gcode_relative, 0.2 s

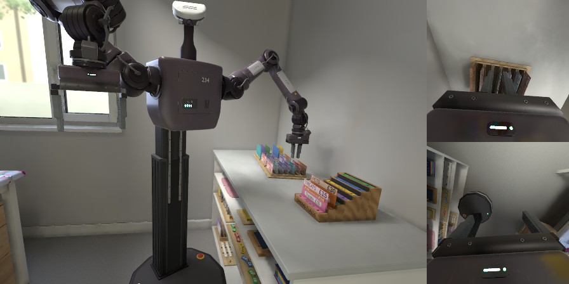R 318 -382 1135, 0 0 -100, 0 -100 0, 110. L 215 602 919, 0 0 -100, -54 -84 0, 20. Base. Camera 856 -441 1198, -79 58 -19, 59 81 4

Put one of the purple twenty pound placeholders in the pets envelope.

T2 G91 G1 X-35.5 Y29.7 Z-2.6 A-0.2 B-0.1 C-0.8 S20.0
